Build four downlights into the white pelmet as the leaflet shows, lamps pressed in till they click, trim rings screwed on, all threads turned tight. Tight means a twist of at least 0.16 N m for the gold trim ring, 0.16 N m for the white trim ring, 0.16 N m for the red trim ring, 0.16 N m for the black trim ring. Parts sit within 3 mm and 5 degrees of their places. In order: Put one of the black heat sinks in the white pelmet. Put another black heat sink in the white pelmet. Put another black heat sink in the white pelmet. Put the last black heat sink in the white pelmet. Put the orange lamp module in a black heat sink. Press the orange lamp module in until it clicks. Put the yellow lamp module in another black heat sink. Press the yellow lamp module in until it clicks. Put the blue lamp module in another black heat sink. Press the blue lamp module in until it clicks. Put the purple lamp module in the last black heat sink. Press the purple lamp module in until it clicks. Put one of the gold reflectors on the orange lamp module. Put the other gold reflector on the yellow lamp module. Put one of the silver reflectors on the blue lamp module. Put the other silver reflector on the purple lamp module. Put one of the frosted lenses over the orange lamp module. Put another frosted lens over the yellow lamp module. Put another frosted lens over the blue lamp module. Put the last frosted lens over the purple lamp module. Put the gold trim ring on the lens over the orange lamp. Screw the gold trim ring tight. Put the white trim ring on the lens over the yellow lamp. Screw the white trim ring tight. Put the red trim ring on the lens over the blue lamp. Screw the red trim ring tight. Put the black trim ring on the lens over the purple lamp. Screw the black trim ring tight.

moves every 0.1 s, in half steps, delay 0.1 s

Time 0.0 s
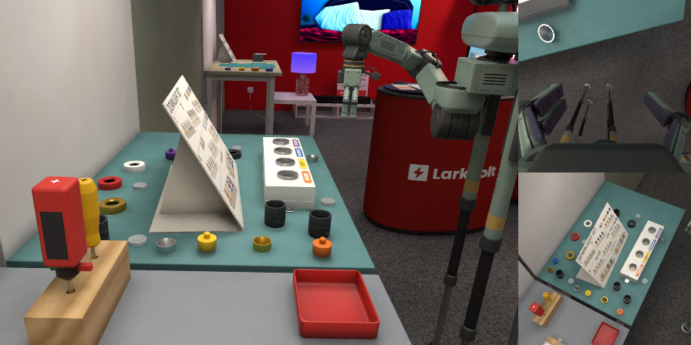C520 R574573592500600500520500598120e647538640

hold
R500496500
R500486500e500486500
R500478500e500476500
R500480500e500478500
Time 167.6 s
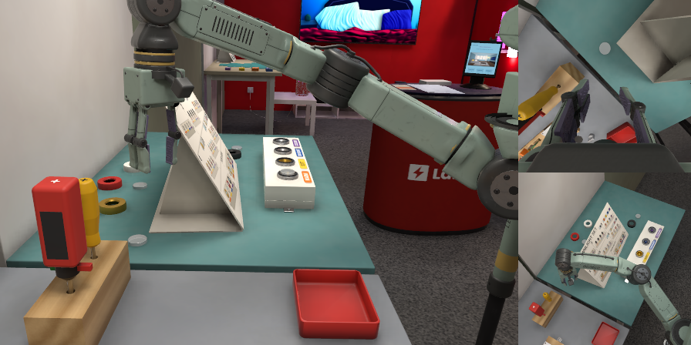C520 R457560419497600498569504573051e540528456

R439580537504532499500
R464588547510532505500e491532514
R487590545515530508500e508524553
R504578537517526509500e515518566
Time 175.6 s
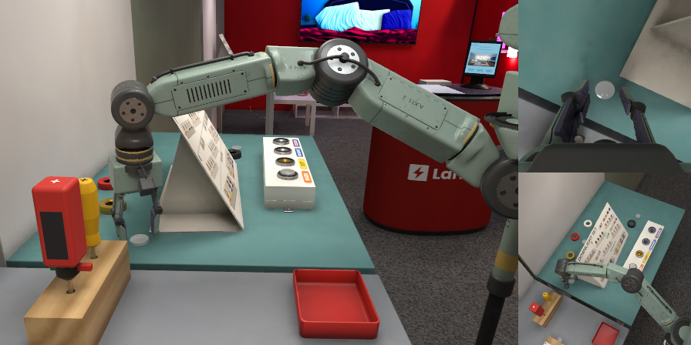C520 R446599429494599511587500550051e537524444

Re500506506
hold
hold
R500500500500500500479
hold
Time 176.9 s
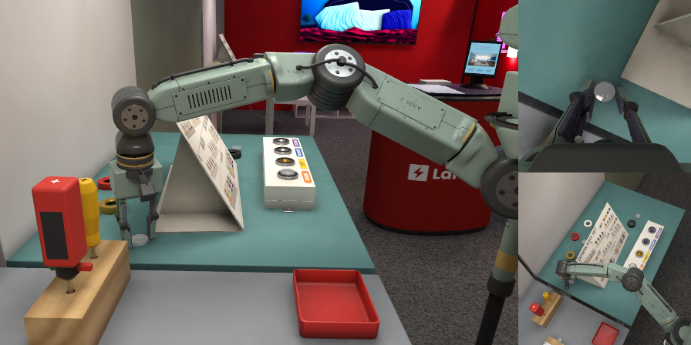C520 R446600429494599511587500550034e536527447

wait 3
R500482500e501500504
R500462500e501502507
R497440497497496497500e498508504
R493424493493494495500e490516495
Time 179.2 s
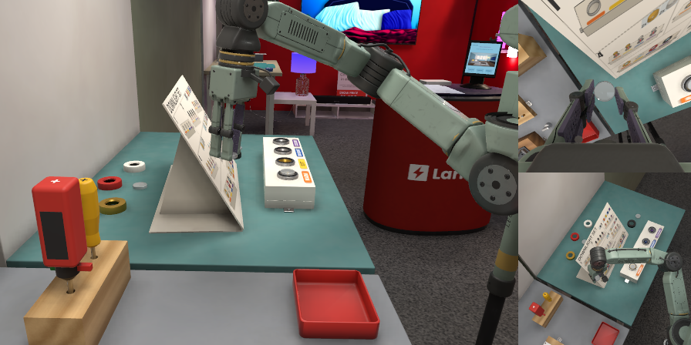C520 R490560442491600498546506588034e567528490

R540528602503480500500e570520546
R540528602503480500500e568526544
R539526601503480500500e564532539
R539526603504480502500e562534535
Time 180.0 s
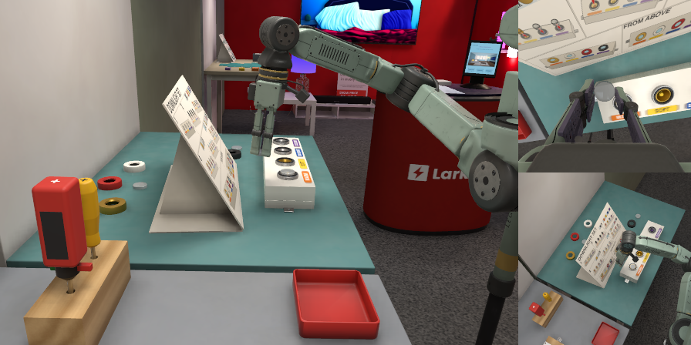C520 R506571484489599499518503598034e595540507

R540524602504480502500e559508511
R539524598504480502500e548520510
R532522585504484502500e538522508
R523516563503488500500e527516505
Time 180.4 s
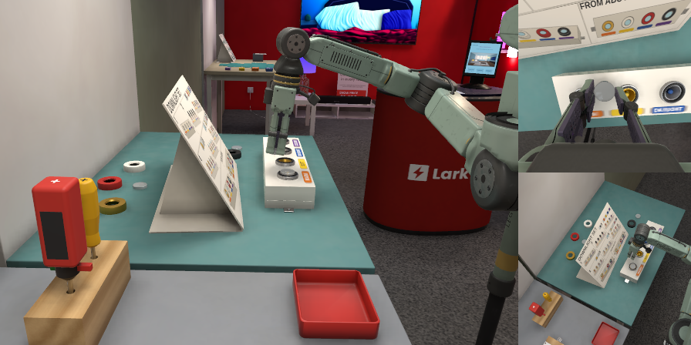C520 R514576505488599500504501600034e607543510

R514510539
R506506519500496500500
R504502507
hold
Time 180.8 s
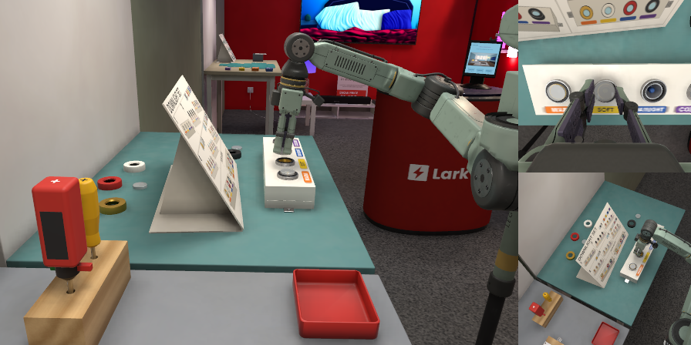C520 R517578514488599500499500600034e611545510

R500500500
hold
hold
hold
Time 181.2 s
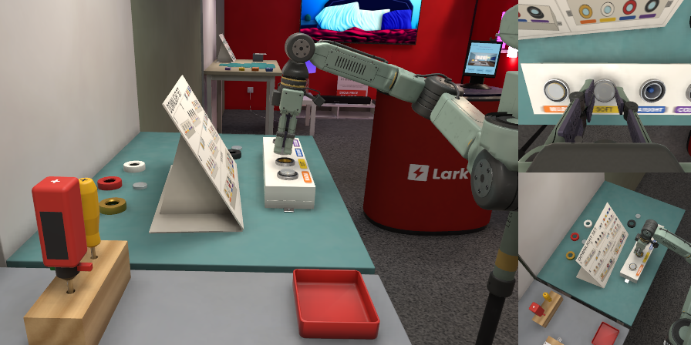C520 R518579515488599500498500600034e611546510

R506508500
R511516500
R514524501
R511524500
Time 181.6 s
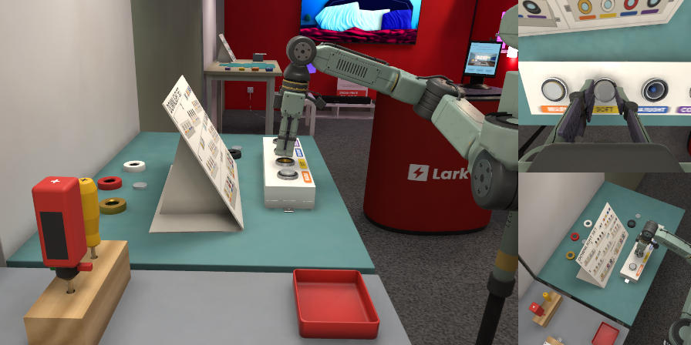C520 R519581515488599500498500600034e612547511

R504518499
R500510500
hold
hold
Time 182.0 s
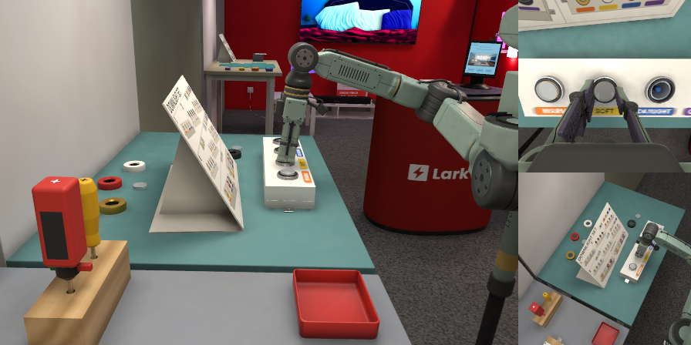C520 R520584515488599499498500600034e614549511

hold
R500500500501500501510
hold
R500500500500500500500
hold
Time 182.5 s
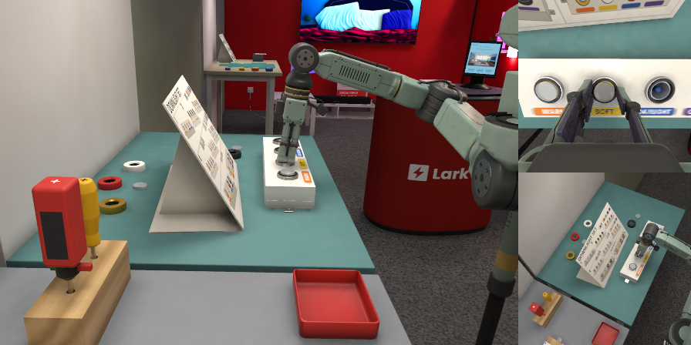C520 R520584515487599500498500600043e614549511

hold
hold
R499484493
R495468483e496478496
R489454464497500503500e489472494
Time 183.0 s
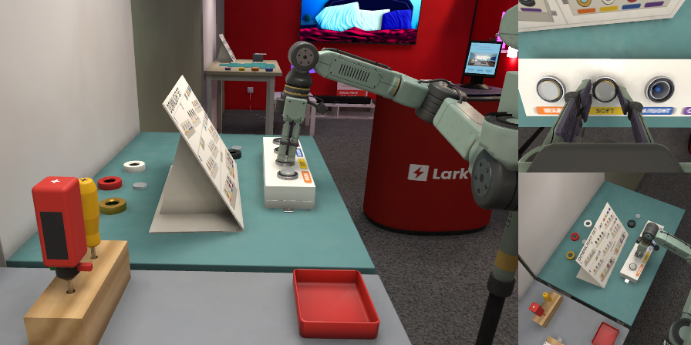C520 R520582514488599500498500600044e614549511

R481452447497500506500e486474494
R474444428495500507500e478474494
R473438421495500507503e473472492
R471434415493500507500e468468489
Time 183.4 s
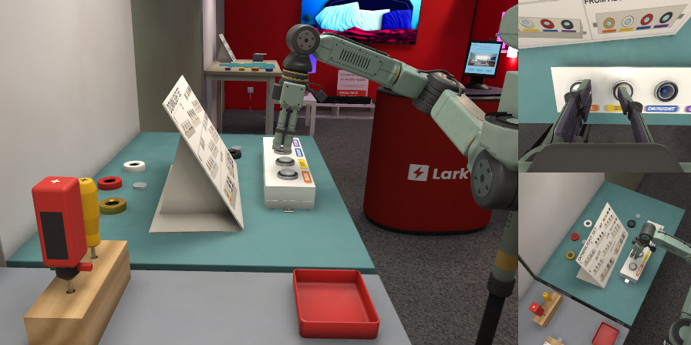C520 R516571502484599498498502600044e611543510

R469436417493498507500e464468487
R470436418494498505500e464464484
R472434417495500507500e462464483
R471434415494500508500e463464480
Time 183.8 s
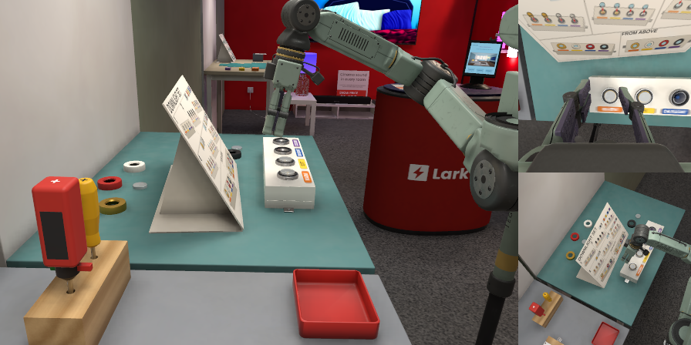C520 R510558485480598494497506600047e604536507

R471434415494500508500e461464479
R470436418493500507503e460466477
R469434417493500507500e459462473
R471434415494498508500e456466470
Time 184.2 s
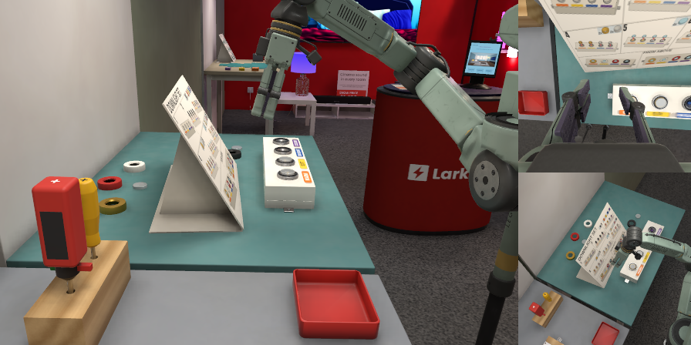C520 R504544468475596490497510599050e596528503

R470436418494498508500e443484474
R474446428495500507500e446492477
R479458445496500504500e460486477
R489472464497500503500
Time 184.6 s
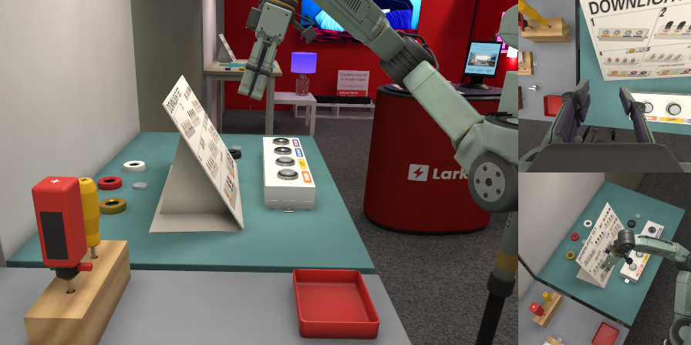C520 R498532452470594486496513599050e585523497

R492482477497500503500
hold
R497498497
hold
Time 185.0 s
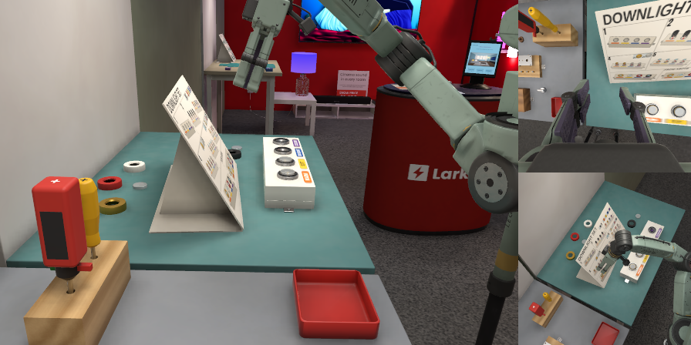C520 R497529448469594485496515599050e582521494

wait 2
B501497500
B503494500
B504491500
B506488500
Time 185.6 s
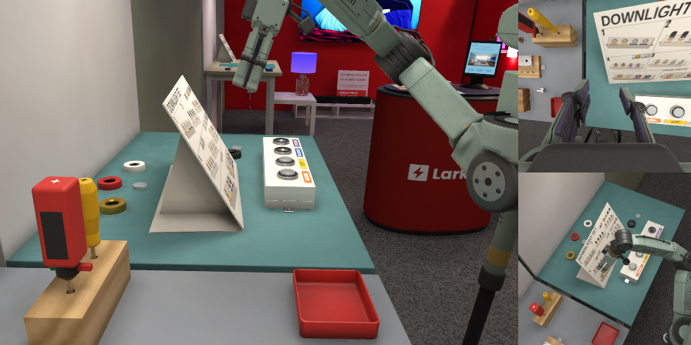C520 R496529449469594485496514599050e581521495

B507484500
B508481500
B509478500
B511476500
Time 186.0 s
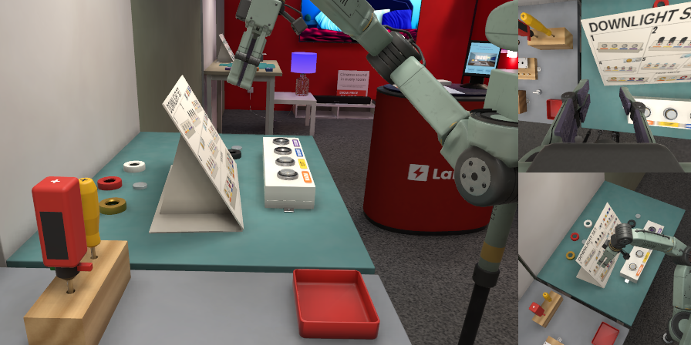C520 R493529456469594485496514599050e578521501

B512473500
B514471500
B514469499
B515466499
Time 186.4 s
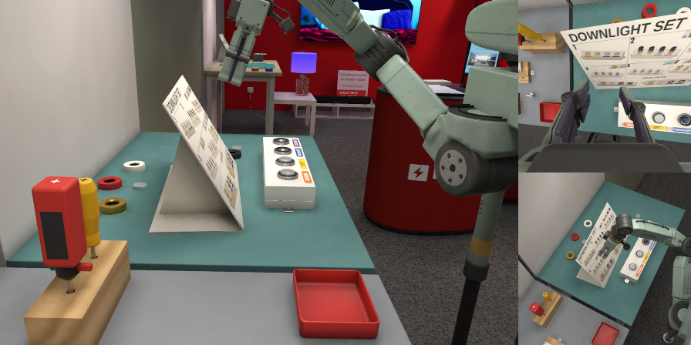C520 R488529467469594485496515599050e573521512

B516464500
B518461500
B518460500
B519458500
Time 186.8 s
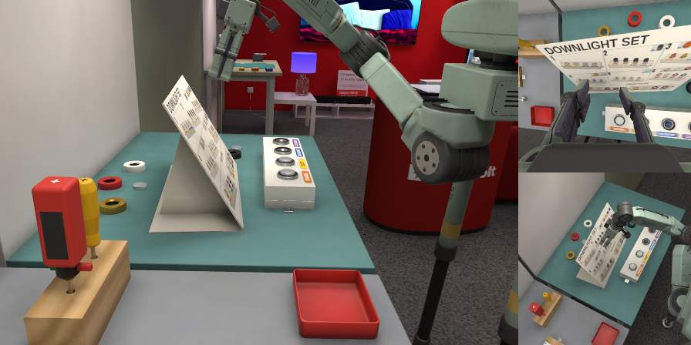C520 R481529483469594485496514599050e567521527

B519456500
B520456499
B521454499
B521454500
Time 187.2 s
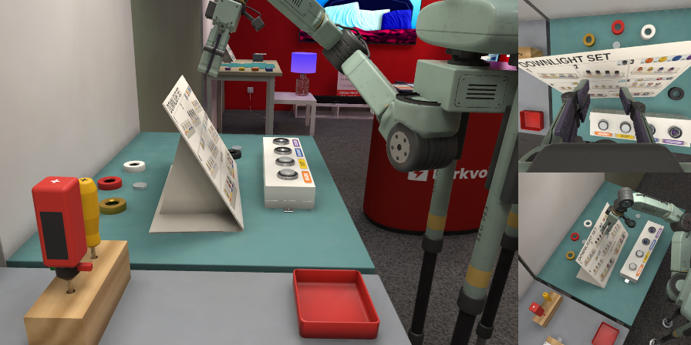C520 R472529501469594485496515599050e558521545

B521452500
B521452500
B521453500
B522452500
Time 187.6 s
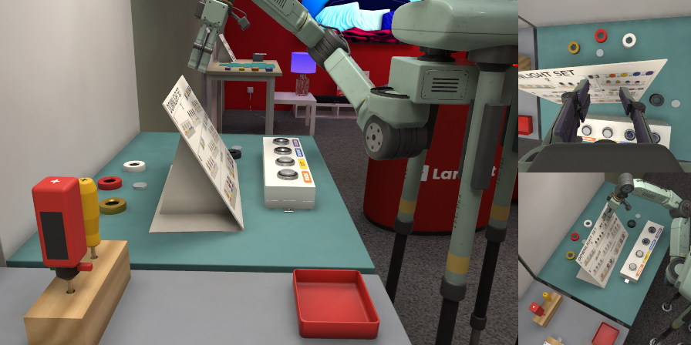C520 R463529520469594485496515599050e549521564

B521453500
B521453499
B521453499
B521455500
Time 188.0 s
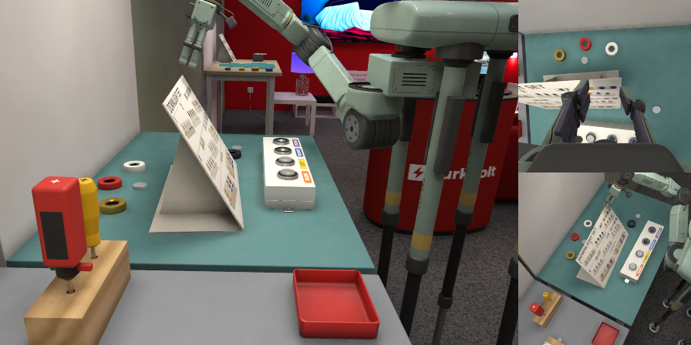C520 R454529540469594485496515599050e540521584

B520456500
B520456500
B519458500
B518459500
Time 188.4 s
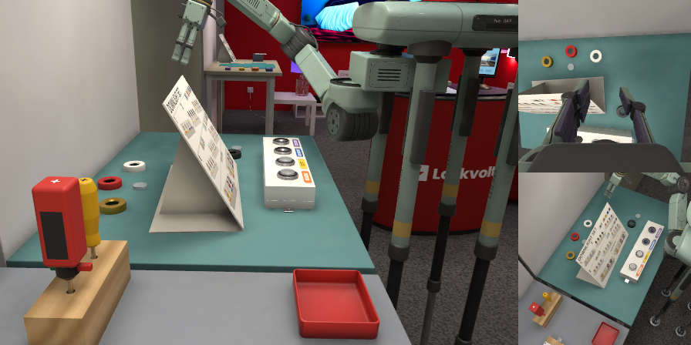C520 R446529558469594485496515599050e532521602

B517461500
B517463499
B516466499
B514468500
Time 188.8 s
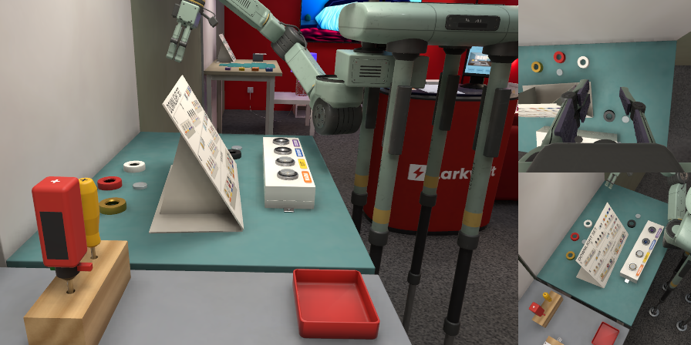C520 R438529575469594485496515599050e524521618

B513470500
B512473500
B511476500
B510478500
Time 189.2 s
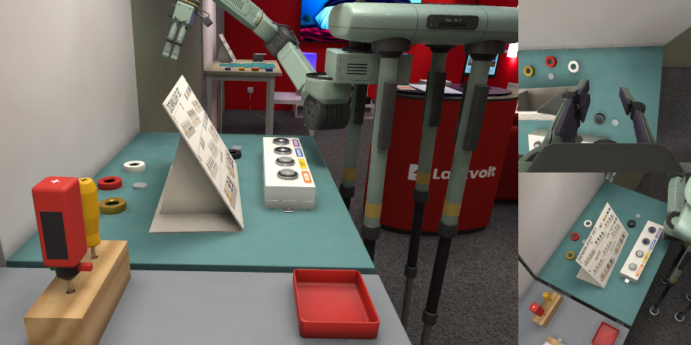C520 R433529586469594485496515599050e518521631

B509481500
B507485500
B505488500
B504491500
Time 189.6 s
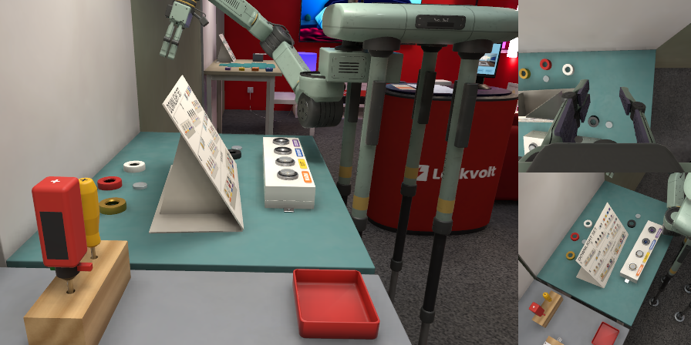C520 R429529594469594485496515599050e515521639

B503493500
hold
hold
hold
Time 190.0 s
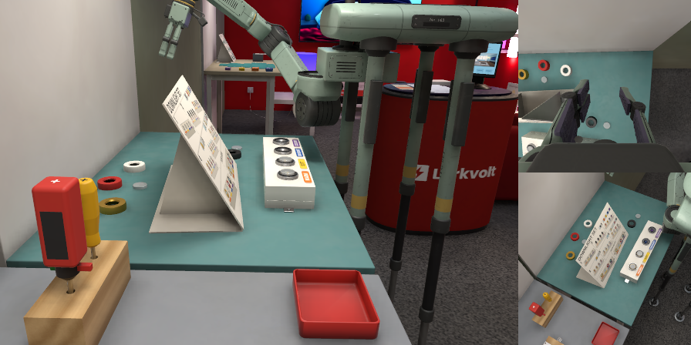C520 R428529596469594485496515599050e513521642

hold
hold
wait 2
R496508484501500499500
R493518469502500496500
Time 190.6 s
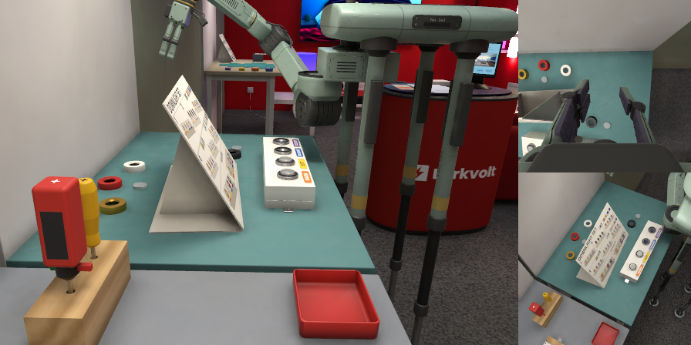C520 R428529596469594485496515599050e513521642

R488528449503500492500
R484536436505500490500
R482544421506500489500e435508468
R479550413506500486500e428512461
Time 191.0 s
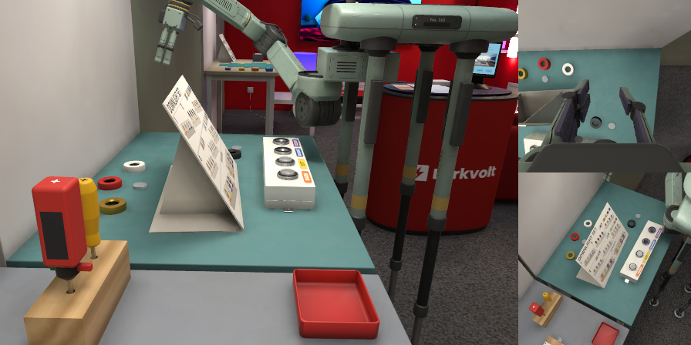C520 R426534586473596487497512599050e507520638

R477554407506500486500
R478550406506500486500
R478550406506500486500
R478552406506500486500e436498434
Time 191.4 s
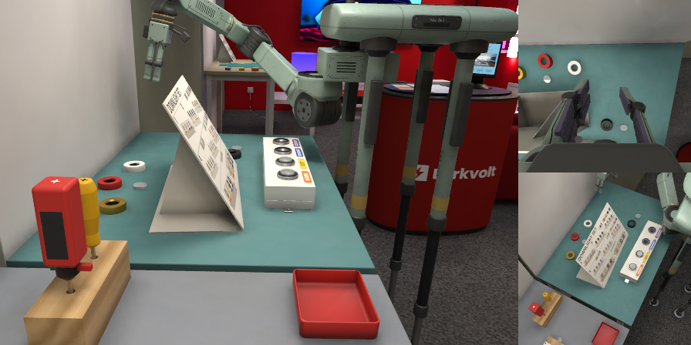C520 R422544568483598492498508600050e493522629

R479552407506500489500e442500431
R484550406506500489500e442506428
R488552405505500487500e443512427
R492552403503500489500e449514427
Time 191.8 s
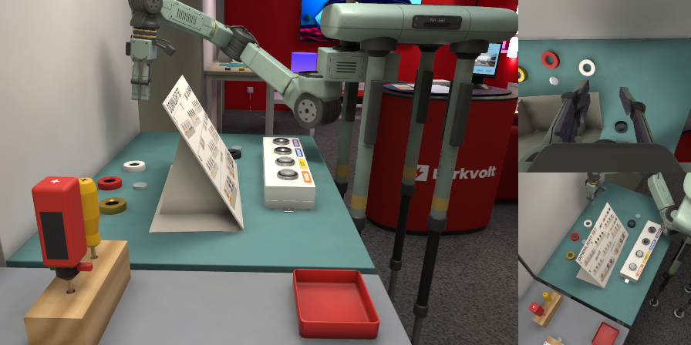C520 R418555549493600497499503600050e480522614

R502552402503500489500e456516429
R509550404502500490500
R516548406502500493500
R523548405500498494500
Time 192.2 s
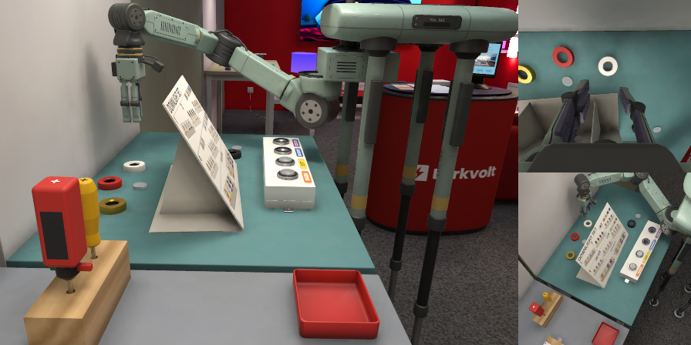C520 R418566529502600500499500600050e470526599

R530546403500498494500e474520440
R532544411499500493500e479516443
R528538422e483514450
R521528443499500496500e489512461
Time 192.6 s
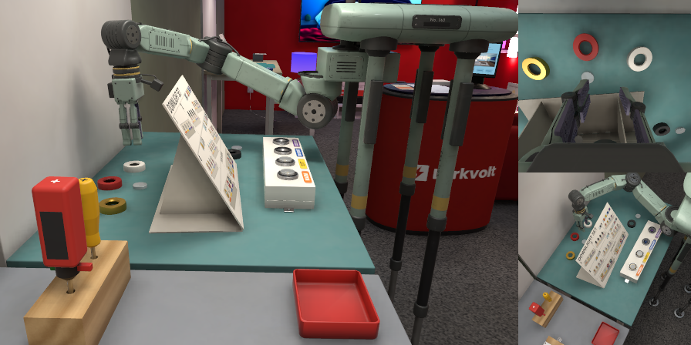C520 R423576509507600501498500600050e464530586

R513518464
R508510482
hold
R501500499
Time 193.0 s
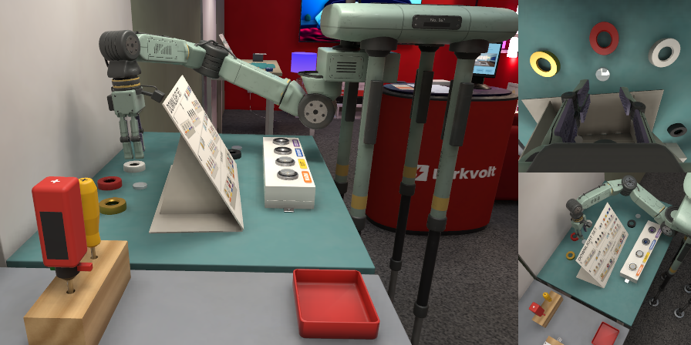C520 R427580500508600500498500600050e462532580

hold
hold
R500500500
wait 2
Re503488497
Re513468496
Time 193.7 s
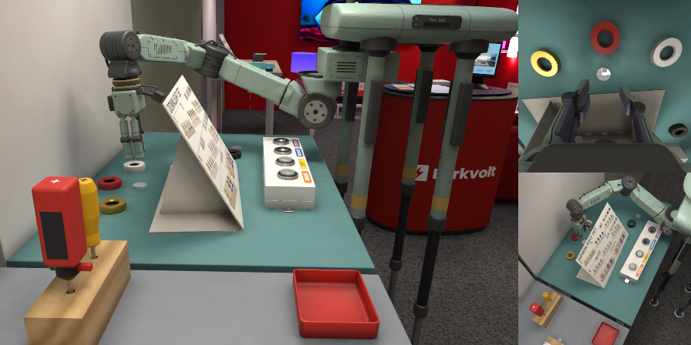C520 R427580500508600500498500600050e462532580

Re522450491
Re526446490
Re526446487
Re522458488
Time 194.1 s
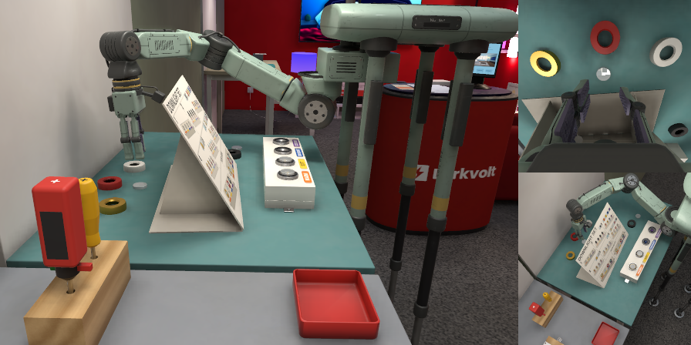C520 R427580500508600500498500600050e466523578

hold
hold
hold
R499526499e484526506
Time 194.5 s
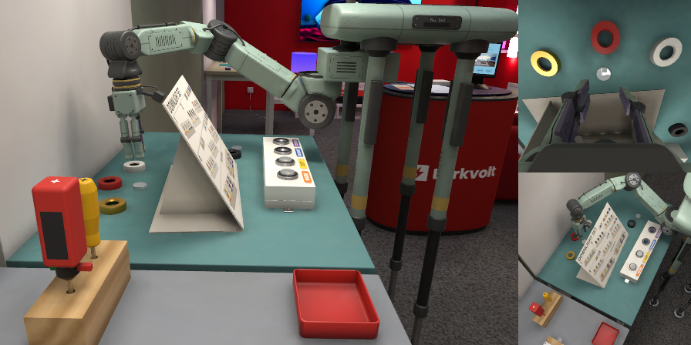C520 R427580500508600500498500600050e469518577

R497552497e470554512
R497568497e466570513
R497564497e470570512
R500538497500498500500e481546506
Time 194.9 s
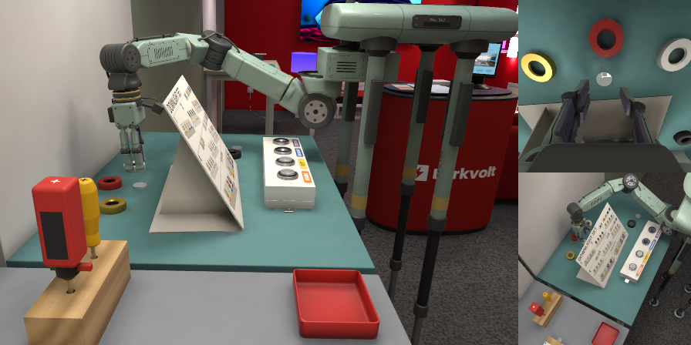C520 R426589500509600500498500600050e464527579

R500514500
R500500500500500500500
hold
hold
